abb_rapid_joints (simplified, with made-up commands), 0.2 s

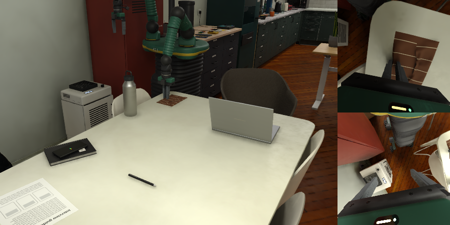R joints -6 0 -6 108 0 73 -1, 402 -201 398, 0 0 -100, 0 100 0, 110. L joints 29 54 9 111 -26 17 13, 423 338 13, 0 1 -100, -20 98 0, 14. Torso joints 649. Base. Camera 1806 1739 739, -65 -65 -39, -71 71 0
T_ROB_R: MoveAbsJ [-5.5,-0.1,-6.2,107.6,-0.1,72.5,-0.6], v10, fine, tool0;
T_ROB_R: g_MoveTo 110.0;
T_ROB_L: MoveAbsJ [28.6,54.2,8.7,110.9,-26.3,16.6,13.4], v10, fine, tool0;
T_ROB_L: g_MoveTo 13.5;
Set_torso [649.2];
Set_base [0.0,0.0,0.0];

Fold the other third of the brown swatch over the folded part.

T_ROB_R: MoveAbsJ [-5.6,0.0,-6.1,107.4,-0.1,72.6,-0.5], v10, fine, tool0;
T_ROB_L: MoveAbsJ [29.4,54.7,8.8,110.4,-26.5,16.7,12.9], v30, fine, tool0;
T_ROB_L: g_MoveTo 7.5;
Set_base [0.0,-0.1,0.0];
